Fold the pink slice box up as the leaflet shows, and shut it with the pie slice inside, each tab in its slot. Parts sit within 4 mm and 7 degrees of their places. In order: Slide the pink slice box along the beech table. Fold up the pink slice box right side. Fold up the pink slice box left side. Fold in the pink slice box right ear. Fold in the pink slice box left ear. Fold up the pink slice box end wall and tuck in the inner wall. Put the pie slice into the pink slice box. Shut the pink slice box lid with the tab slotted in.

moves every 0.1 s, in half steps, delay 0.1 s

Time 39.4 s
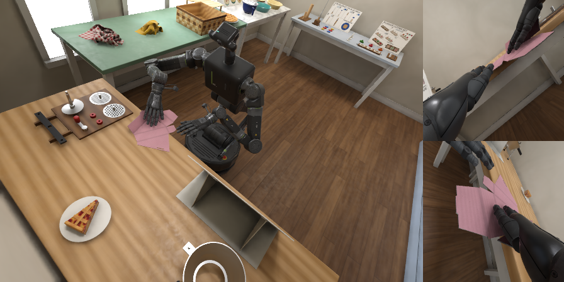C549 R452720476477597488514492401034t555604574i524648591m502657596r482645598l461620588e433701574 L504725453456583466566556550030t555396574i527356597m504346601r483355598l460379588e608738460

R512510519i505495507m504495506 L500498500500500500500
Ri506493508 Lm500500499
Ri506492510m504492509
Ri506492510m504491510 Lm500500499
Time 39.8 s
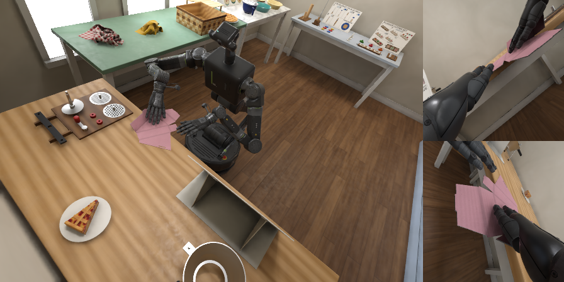C549 R454720479477597488514491401034t555604574i525648591m503657597r482645598l461621588e433701576 L504725453456583466565556551030t555396574i527356597m504347602r483355598l460379588e607738460

Ri505489512m504493508
Ri505489512
Ri505489511m503493508
Ri505489511m503493508 L501500499
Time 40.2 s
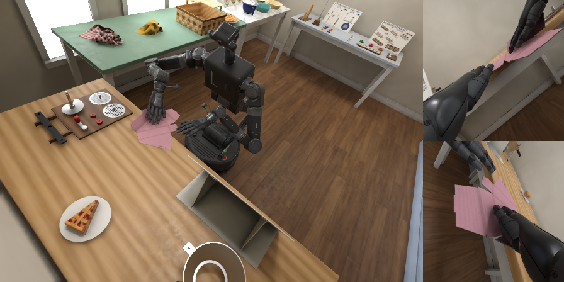C549 R454719478477597488514491401032t555604574i526646594m505655599r482645598l461621588e433701576 L504725453456583466566556551030t555396574i527356597m504347601r483355598l460379588e607738460

Rm503493508
Ri505489511m503492509
Ri505488511 L501498501
Ri505488512m503492509 Ll500501500
hold
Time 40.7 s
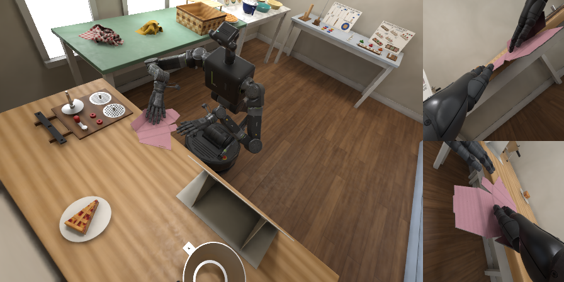C549 R454719478477596487514490401031t555604574i527645595m505654601r482645598l461621588e433701577 L504726452456583466566556551030t555396574i527356597m504347601r483355598l460379588e608738460

L500510494497504503500
Ri505488512 L500532483493510510500l499496495
L495552480488510517500
R503516509m502493507 L482562490487508521500
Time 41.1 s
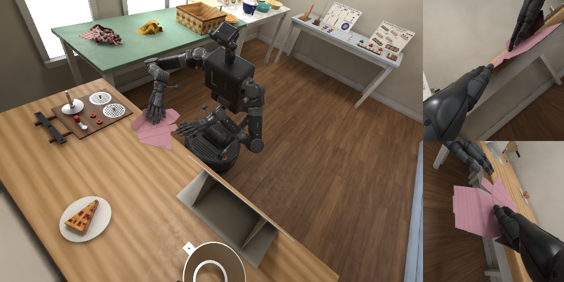C549 R454719478477596487514490401030t555604574i527644596m505654602r482645598l461621588e433701577 L504728451453581465566559548030t555396574i527356597m504347601r483355598l461381590e612737460

L466552502488504519500
Ri505488512m502493507 L457528510491504511500
L459502509496504507500
Ri504487512l500499500 L467484503500508506500
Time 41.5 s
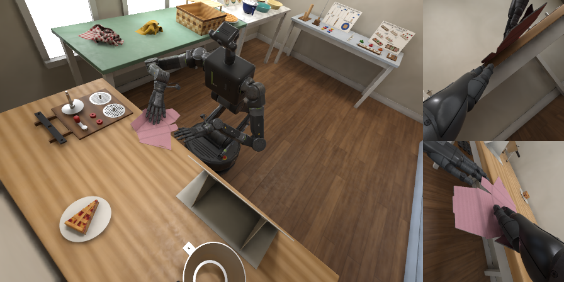C549 R454719478477596487514490401030t555604574i527644596m505653602r482645598l461621588e433701577 L498738450443572461560569540030t555396574i527357597m504347601r483355598l460380588e616742469

Ri504488511 L480472499507512504500e487482463
L489462500516516499500e493464443
Ri504487512m501493507l499504495 L494456503524518496500e490454435
L494454505530518491500m500499500r500499499e486448433
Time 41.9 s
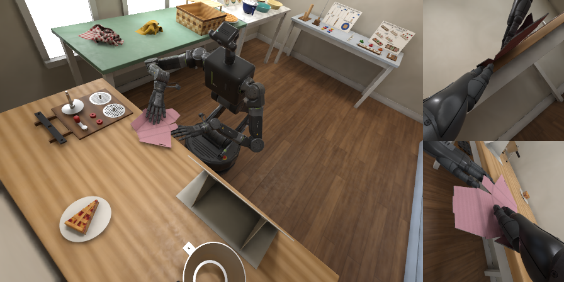C549 R454719478477596487514489402030t555604574i527644596m505653602r482645598l461618591e433701577 L493734451438572469561569538029t555396574i526357598m504347602r483355598l460380588e613739463

L494452508530516485500r499499498e478444430
L495450515527516482500i501496496r499500500e474442434
L501450521522516482500i502496495e470446443
Rm502495506 L501454524518514481500
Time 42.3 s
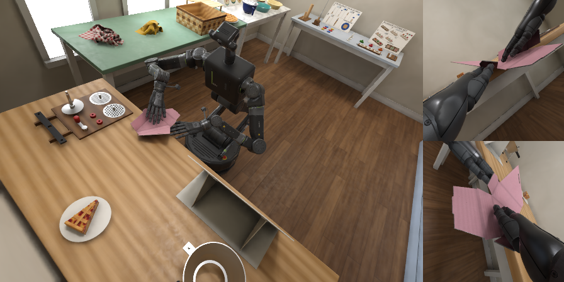C549 R454719478477596486514489402029t555604574i527643597m504652603r482645598l461620588e433700577 L492726453443581490571555543029t556397574i525359600m504346602r482355597l460379588e609729450

L499460525512512481500
L496468528505510482500i503496496l500498497
Rm501495505 L494476528502508484500i503497497
L492482529500508486500i503498497
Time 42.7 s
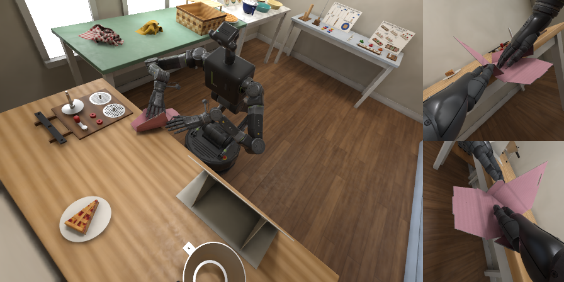C549 R454719479477596486514489402029t555604574i527643597m505653603r482645598l461620588e433701577 L492719458453588502581542542030t555396574i525357597m504346602r482355597l460379588e602721443

L492488524499506490500t501500500
L495494513497504494500t500499500i504498497
Ri505488511m501495505 L508502500499500501500i504499499
L527508488501498507500i504499499
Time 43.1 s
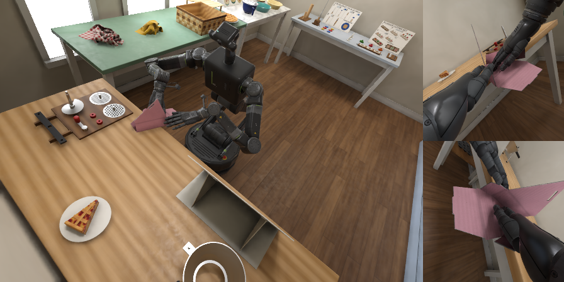C549 R454719479477596486514489402029t555604574i527643597m505653603r482645598l461621588e433701577 L491717462460591504585536539031t556396574i526355594m504346602r482355597l461380588e595719441

Rm501495504 L544514480500496508500t501500500i503501501
Rm501495505 L554514476498494507500t500500501
L559506478503498500500t500501500i501502502
Rm501494506 L561486478507504490500t499500500i500501502
